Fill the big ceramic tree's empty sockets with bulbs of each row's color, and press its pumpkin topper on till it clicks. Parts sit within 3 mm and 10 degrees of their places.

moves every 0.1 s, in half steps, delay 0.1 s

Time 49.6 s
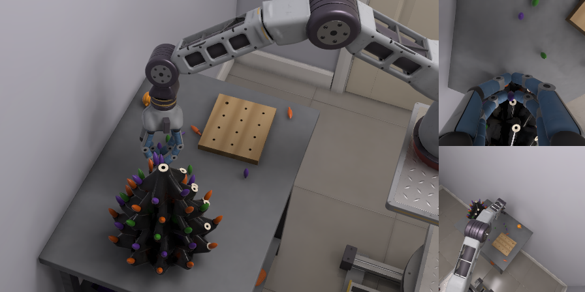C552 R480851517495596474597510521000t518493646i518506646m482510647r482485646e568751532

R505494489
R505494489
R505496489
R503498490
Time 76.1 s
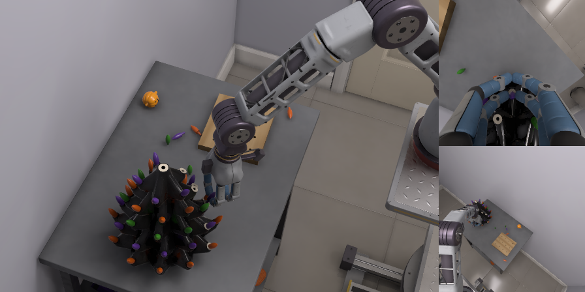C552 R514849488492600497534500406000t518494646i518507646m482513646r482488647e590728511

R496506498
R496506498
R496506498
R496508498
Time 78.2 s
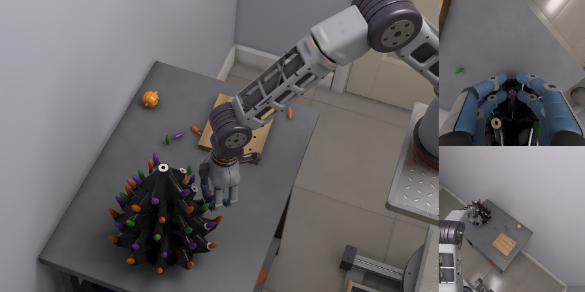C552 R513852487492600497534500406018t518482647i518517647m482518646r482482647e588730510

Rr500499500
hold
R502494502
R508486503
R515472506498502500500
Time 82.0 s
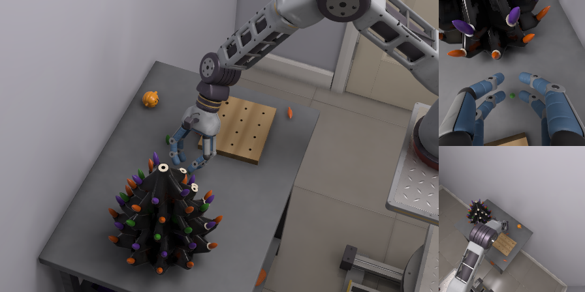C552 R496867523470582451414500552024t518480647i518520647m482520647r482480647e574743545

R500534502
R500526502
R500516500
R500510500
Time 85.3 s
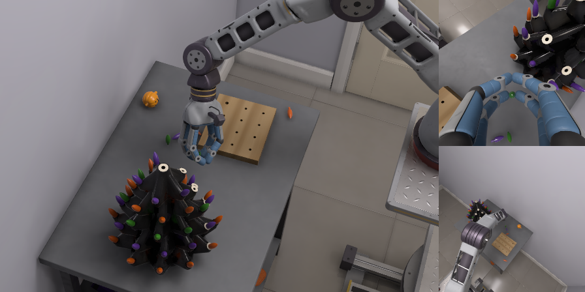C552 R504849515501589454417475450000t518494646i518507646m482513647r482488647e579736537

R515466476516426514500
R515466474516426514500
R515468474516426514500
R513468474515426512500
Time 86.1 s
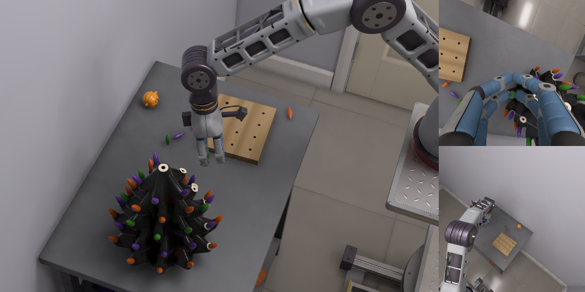C552 R510835505514598486507484401000t518494646i518507646m482513647r482488647e585731523

R509472475515430510500
R503486475511442509500
R497502476509458507500
R488524481506476503500
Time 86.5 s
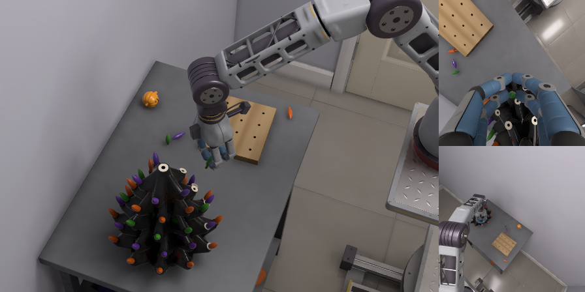C552 R512830501510600502552497415000t518494646i518507646m482513647r482488647e590727517

R484534484
R485532488
R491520493
hold
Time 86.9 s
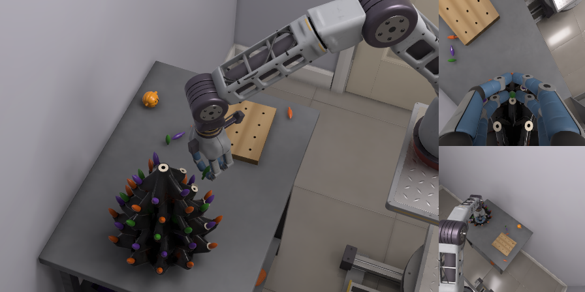C552 R509836497508600506561500421000t518494646i518507646m482513647r482488647e586731514

hold
R500500500
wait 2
R498500498
R495498494502500502500
R495498493
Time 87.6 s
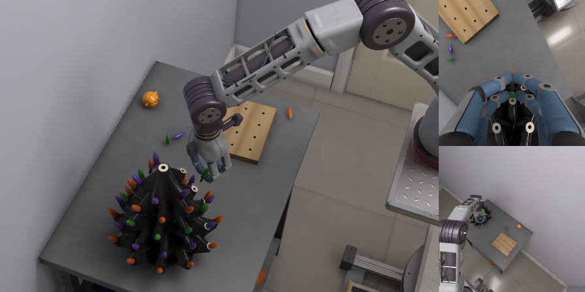C552 R509836497508600506561500421000t518494646i518507646m482513647r482488647e586732513

R493498493500502502500
R491498495
R491498495
R493498495
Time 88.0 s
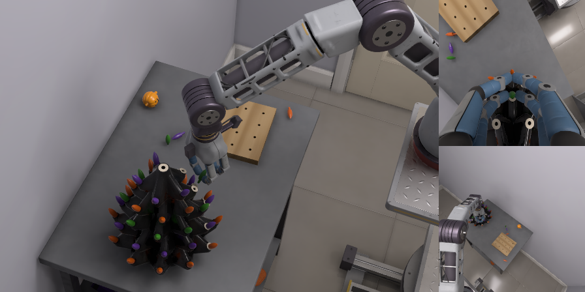C552 R507836496507600506560501420000t518494646i518507646m482513647r482488647e585732513

R495500494
R495500494
R496504496
R496504498t500503499
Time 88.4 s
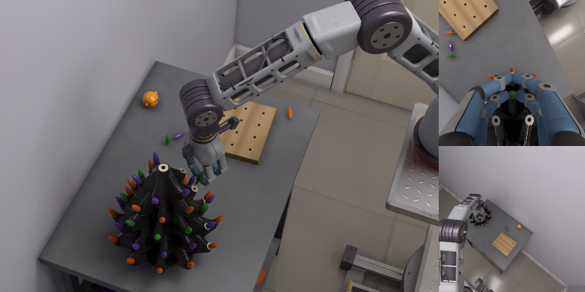C552 R506836494507600506560501420000t518494646i518507646m482513647r482488647e585733512

R498506498
R498506498
R498506498t500502499
R498504498
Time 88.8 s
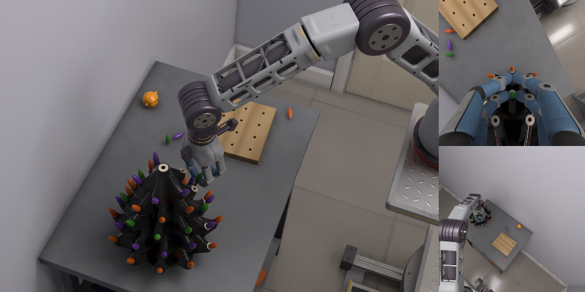C552 R506837494507600506560501420000t518494646i518507646m482513647r482488647e584734512

R498506498
R498508498
R496508498
R496506496
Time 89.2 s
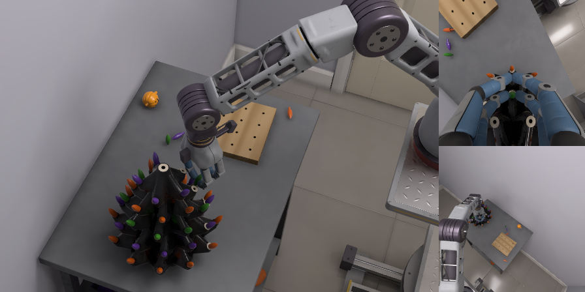C552 R505838494507600506560501420000t518494646i518507646m482513647r482488647e583735512

hold
R498504498
R498504498
R498506498
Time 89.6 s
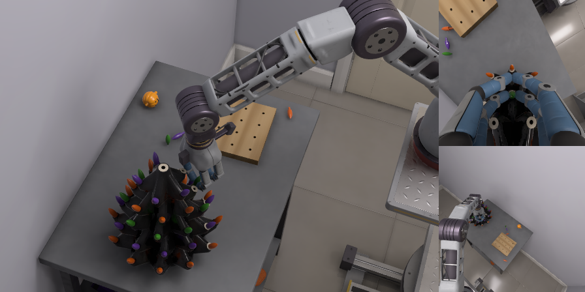C552 R504839493507600506560501420000t518494646i518507646m482513647r482488647e582735511

R498504498
R498504498
R500500500
hold
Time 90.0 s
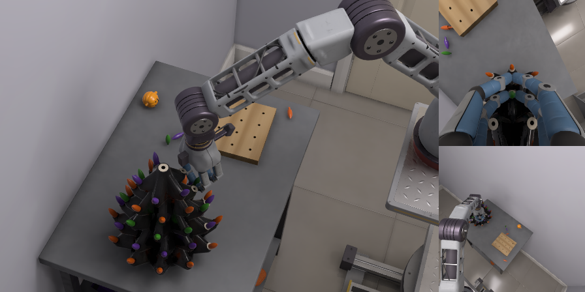C552 R504840493507600506560501420000t518494646i518507646m482513647r482488647e582736511

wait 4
Rt500501499i500498499m500494498r500506498
Rt500497500i500502500m500499499r500501499
Rt500490500i500509500m500504499r500495499
Rt500487500i500512500m500507499r500493499
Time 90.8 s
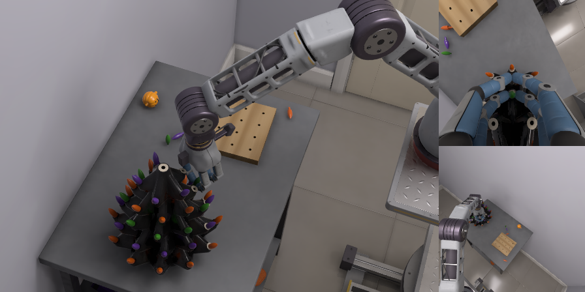C552 R504840493507600506560501420000t518493646i518508646m482513647r482487647e582736511

Rm500507500r500493500
Rr500496500
Rm500502500
hold
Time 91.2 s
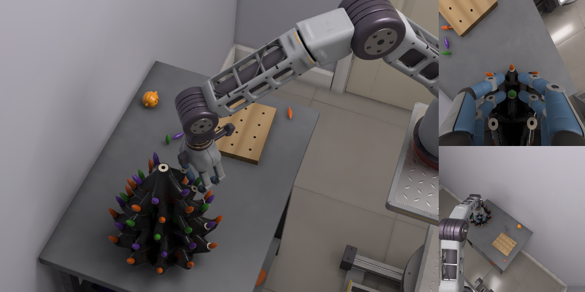C552 R504840493507600506560501420023t518480646i518519646m482520646r482480646e582736511

R502496502
R506488503
R511476509500498500500
R516464516502498500500
R515462528504494500500
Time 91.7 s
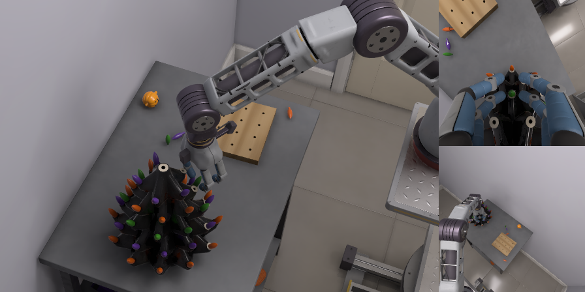C552 R505838494507600506561501420023t518480646i518520646m482520646r482480646e583734512

R504476540508486497500
R490496553509478495500
R477516565513472492500
R470526574515468492500
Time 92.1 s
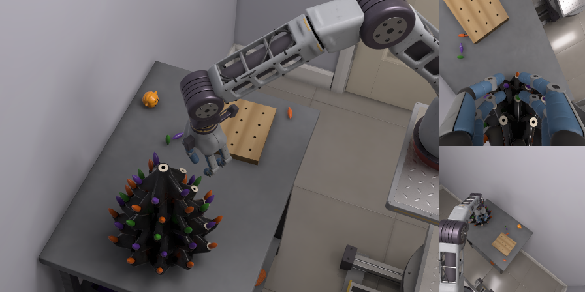C552 R506833503508599512569503428023t518480646i518520646m482520646r482480646e584733515

R466534576517466492500
R464534576517466494500
R462536577517466494500
R462536577517464492500
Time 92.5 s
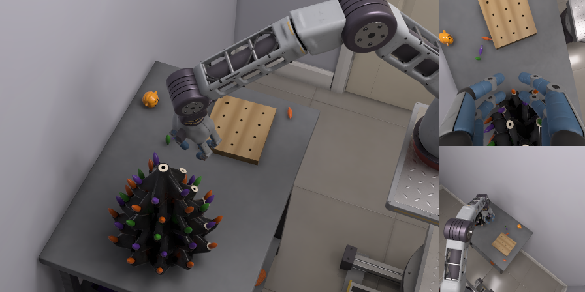C552 R499839519509596525584507446023t518480646i518520646m482520646r482480646e577740518

R463538579517464492500
R462540577517464492500
R460540577517466492500
R462540575515466490500
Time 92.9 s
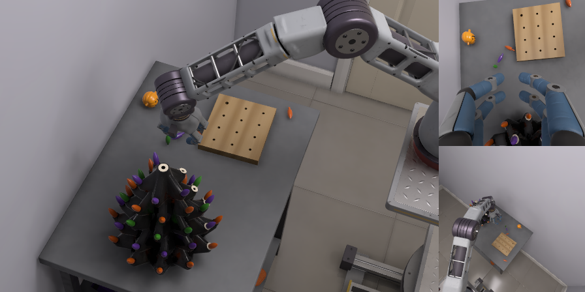C552 R492846533507593536594506467023t518480646i518520646m482520646r482480646e572746521

R462536575515466490500
R465538568513468492500
R472544552511474495500
R482548536508482497500
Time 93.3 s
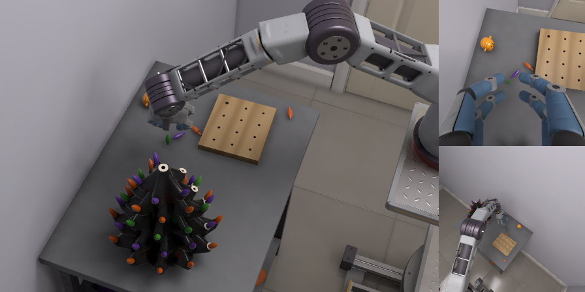C552 R485854548503588547599502490023t518480646i518520646m482520646r482480646e566754525

R490552515
R497544506502496500500
R500532500
R502516500
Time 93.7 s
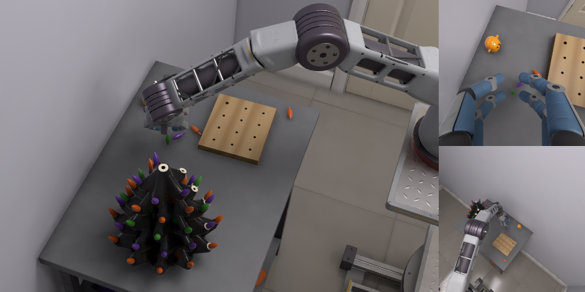C552 R482863553501587550600500498023t518480646i518520646m482520646r482480646e562761526

R500508498
hold
R500500500
hold
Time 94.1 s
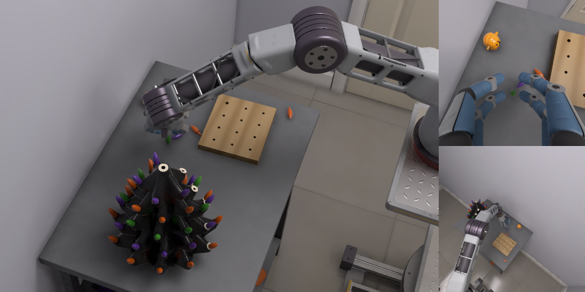C552 R482866553501586550600500498023t518480646i518520646m482520646r482480646e562762526

hold
R500506500
R500514500
R502524500
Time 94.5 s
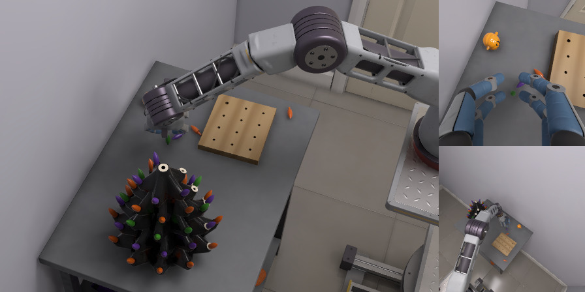C552 R482866553501586550600500498023t518480646i518520646m482520646r482480646e562762526

R502532500
R502534500
R500530500
R500518500
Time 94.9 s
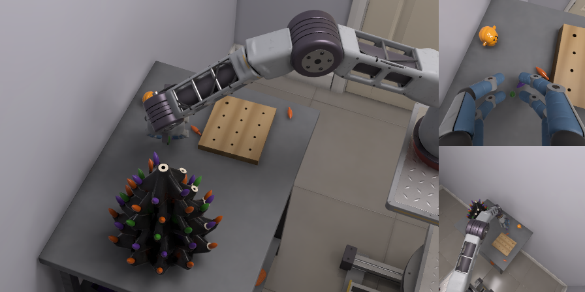C552 R482872553501586550600500498023t518480646i518520646m482520646r482480646e560765526

R500512500
hold
hold
R500500500
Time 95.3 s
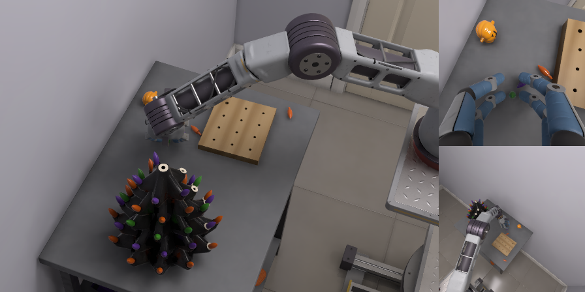C552 R482874553501586550600500498023t518480646i518520646m482520646r482480646e560767526

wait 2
Rt500502500i500498500m500498500r500502500
Rt500504500i500496500m500496500r500504500
Rt500504500r500504500
Rt500504500i500496500m500496500r500504500
Rt500504500i500496500m500496500r500504500
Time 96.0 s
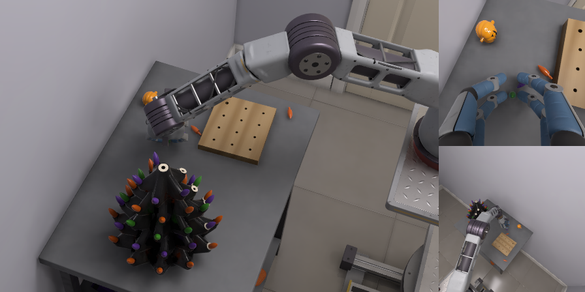C552 R482874553501586550600500498016t518484646i518516646m482517646r482484646e560767526

Rt500504500i500496500m500496500r500504500
Rt500504500i500496500m500496500r500504500
Rt500504500i500496500m500496500r500505500
Rt500504500i500496500m500501500r500499500
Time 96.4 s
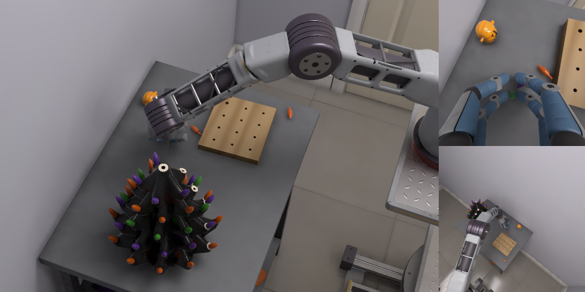C552 R482874553501586550600500498006t518489646i518512646m482514647r482487647e560767526

Rt500504501i500496501r500499500
Rt500504500i500496500
Rt500504500i500495500
R500496500t500503498i500495497m500493498r500507497
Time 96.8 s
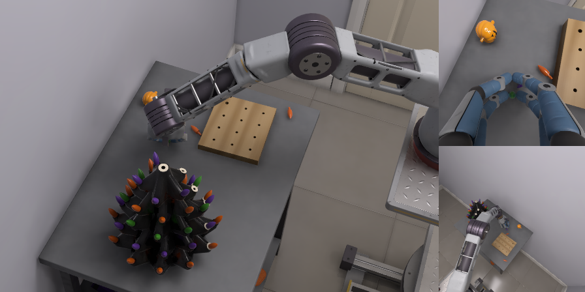C552 R482874553501586550600500498000t518494647i518508647m482515647r482486647e560767526

R500486500t500505498i500493497m500491498r500510497
R500470500t500503498i500495497m500493498r500507498
R500452498i500495498
R501438492496502500500m500494498
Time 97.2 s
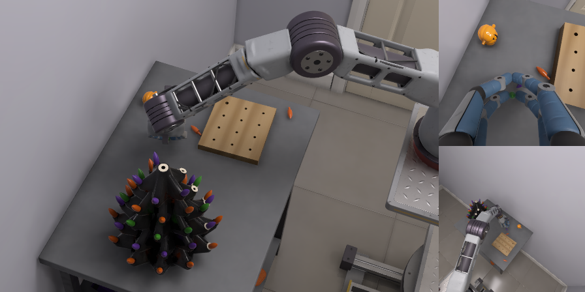C552 R482871553501586550600500498000t518494646i518507646m482513647r482488647e560765526

R503434475490504501500
R507432457484508500500
R511430436476512501500
R512428426470514501500
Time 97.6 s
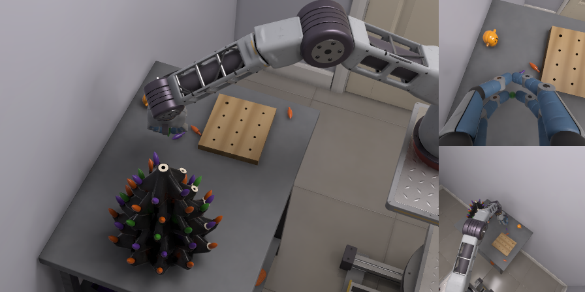C552 R484857547502590543600500495000t518494646i518507646m482513647r482488647e564757525

R513424422468514500500
R513426422466514500500
R513426420466514500500
R514430424466512500500i500496498
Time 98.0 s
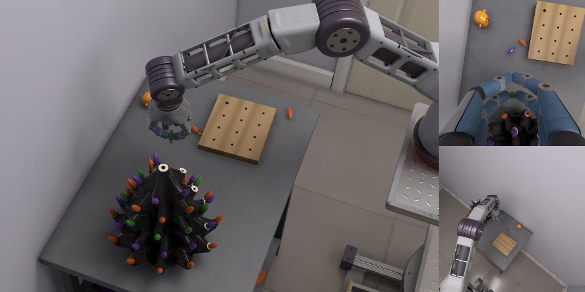C552 R486843530504597522599499485000t518494646i518507646m482513647r482488647e570748524

R512438432470510499500
R510452445476510501500
R505480453482508500500
R502506462488504499500
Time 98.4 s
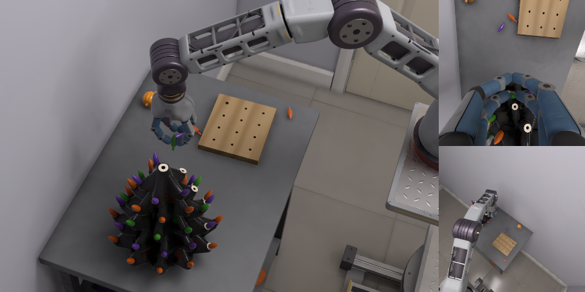C552 R488831517504600503598496478000t518494646i518507646m482513647r482488647e575741523

R499528470t500502499
R497532476
R498528486
R499514492
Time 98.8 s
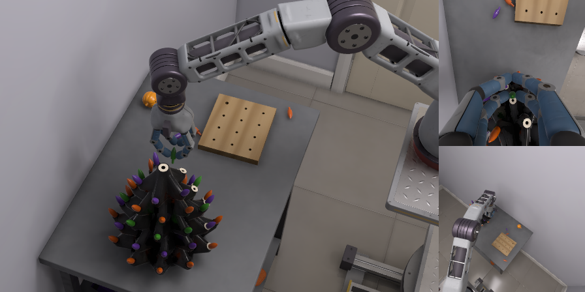C552 R488836511505600500597495478000t518494646i518507646m482513647r482488647e574743522

hold
hold
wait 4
R499498494
R497496490
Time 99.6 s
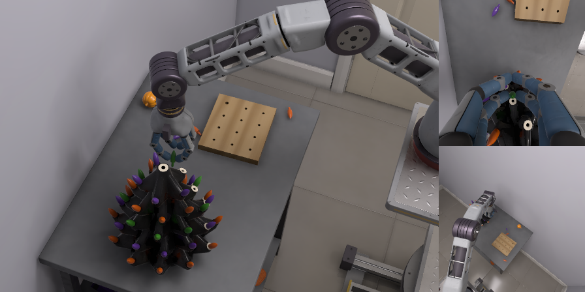C552 R488837510505600500597495478000t518494646i518507646m482513647r482488647e574743521

R497496488
R497498488
R499498488
R499498488
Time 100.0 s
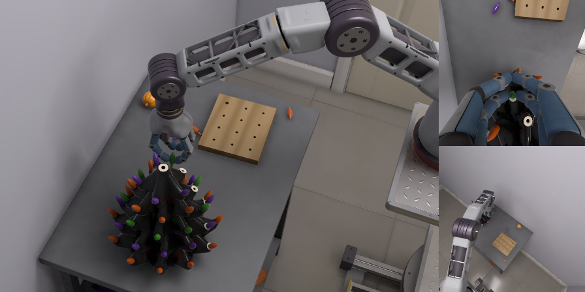C552 R488837508505600500597495478000t518494646i518507646m482513647r482488647e573744520

R499498490
R499500492
R499502494
R498504496
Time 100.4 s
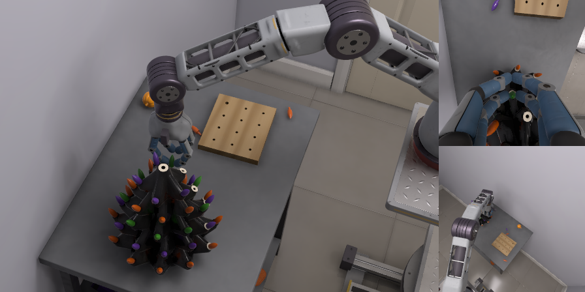C552 R487836506505600500597495478000t518494646i518507646m482513647r482488647e573744519

R498506496
R500506498
R500504496
R500504498
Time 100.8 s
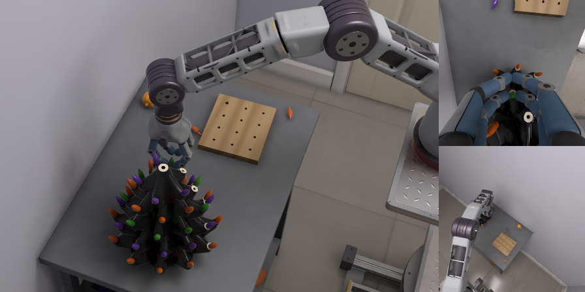C552 R487837505505600500597495478000t518494646i518507646m482513647r482488647e573745519

R500504496
R500506496
R500506496
R500508496
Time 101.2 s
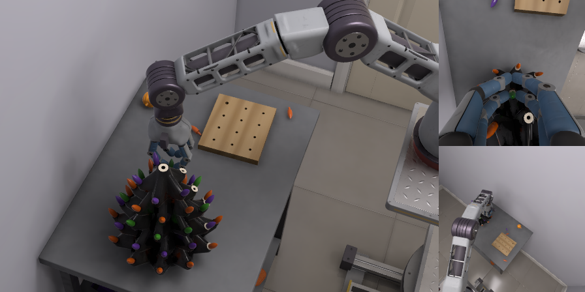C552 R487838505505600500597495478000t518494646i518507646m482513647r482488647e572745518

R500506496
R500506496i500497499
R500504498
R500506498
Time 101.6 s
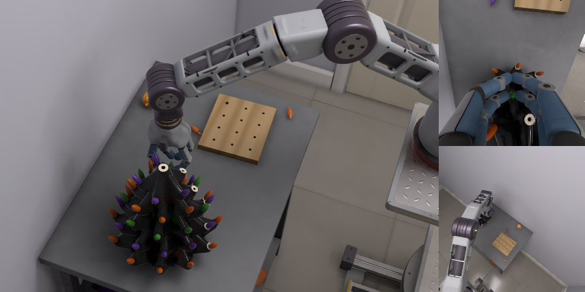C552 R487840504505600500597495478000t518494646i518507646m482513647r482488647e572746518

R500506498
R500504498i500496498
R500504496
R500506496
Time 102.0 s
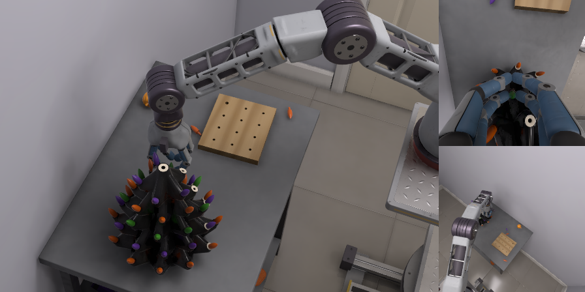C552 R487840504505600500597495478000t518494646i518507646m482513647r482488647e572746518

R500500500
hold
hold
hold
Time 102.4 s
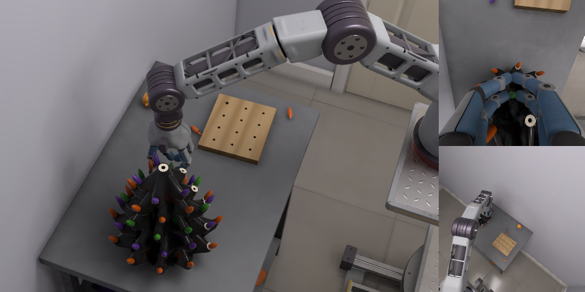C552 R487840504505600499597495478000t518494646i518507646m482513647r482488647e572746518

Rt500502499
hold
Rt500500499i500498499m500495498r500505498
Rt500494500i500505500m500500499r500500499
Rt500487501i500512501m500505500r500494500
Rt500487501i500514501m500506500r500492500
Rm500506500r500493500
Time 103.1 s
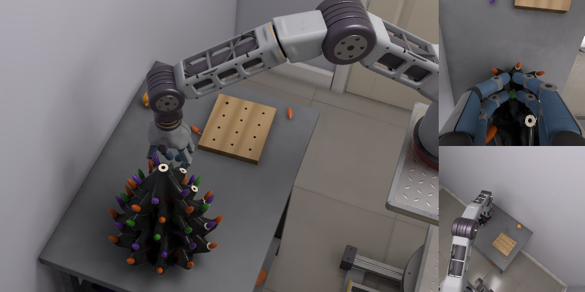C552 R487840504505600500597495478008t518487646i518511646m482515646r482486646e572746518

Ri500504500m500503500
Rr500499500
hold
R500494504t500501500
R501484510
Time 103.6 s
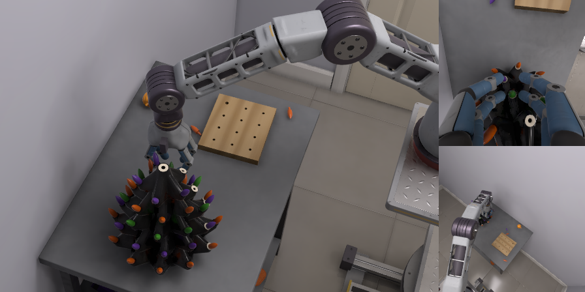C552 R487840504505600500597495478025t518479647i518520647m482520646r482480646e572746518

R502472518500504500500
R503464526500512500500
R504468534500526500500
R502486536502546498500
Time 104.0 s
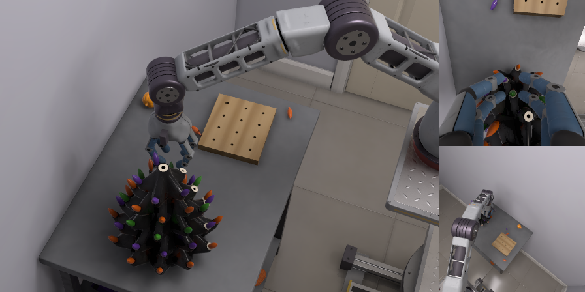C552 R487836507505600499597495475024t518480647i518520647m482520646r482480646e573744519

R502506534502562498500
R500518532502572498500
R500522532502576498500
R499526530502578498500
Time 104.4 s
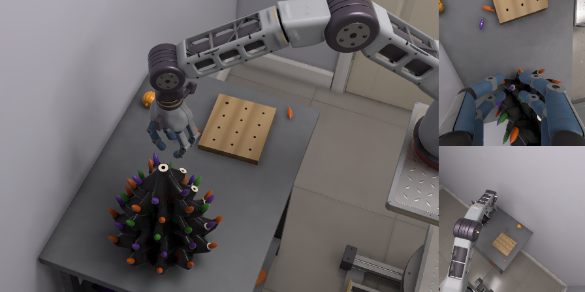C552 R488835514505600498580495440024t518480647i518520647m482520646r482480646e574743523

R499526530502580498500
R500524532502580500500
R498524532502580500500
R498520532502578498500
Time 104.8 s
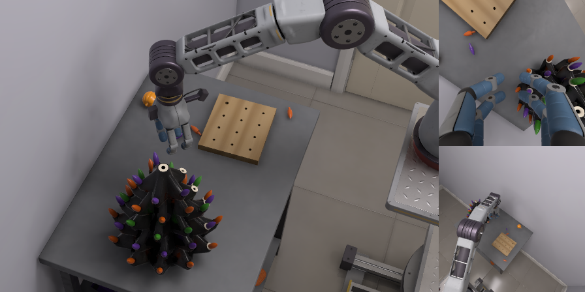C552 R487840520505600496536495407024t518480647i518520647m482520646r482480646e572744527

R496522533500578498500
R497522530500580498500
R500520532502580500500
R498522532502580498500
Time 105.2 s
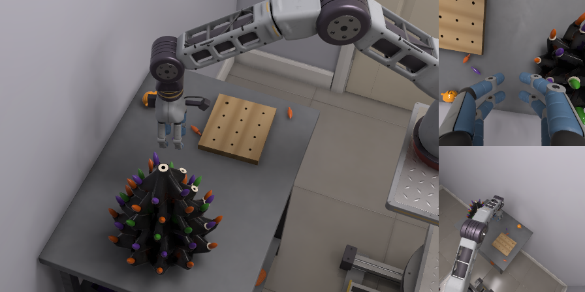C552 R487844526504600494482495402024t518480647i518520647m482520646r482480646e572745531

R499522530502578498500
R498524532500578498500
R500522532502578498500
R498524532502580498500
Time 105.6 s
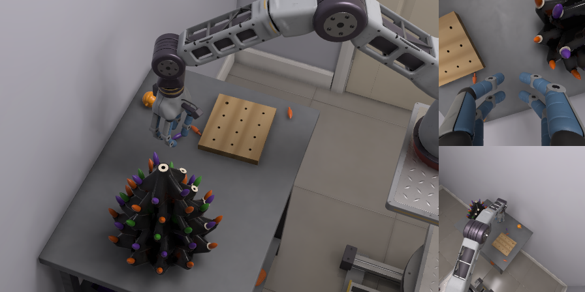C552 R486849533502600493433496426024t518480647i518520647m482520646r482480646e571746534

R499526530502580498500
R498526532500580500500
R498524532500578500500
R498522532500578498500
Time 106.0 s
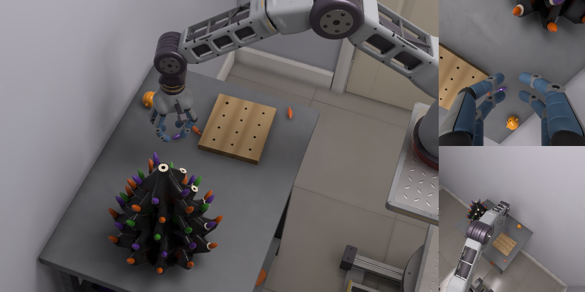C552 R486854539499600494404498473024t518480647i518520647m482520646r482480646e570748537

R500522532500580498500
R499522530500580498500
R499522530500578498500
R500522532500578498500
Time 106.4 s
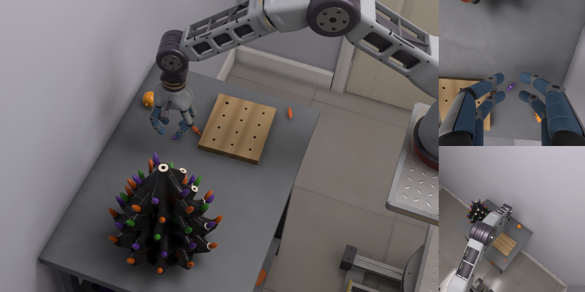C552 R486859546497600494406499534024t518480647i518520647m482520646r482480646e569750541

R499524530500574500500
R499532526500566500500
R498542518500548500500
R499550510500526500500
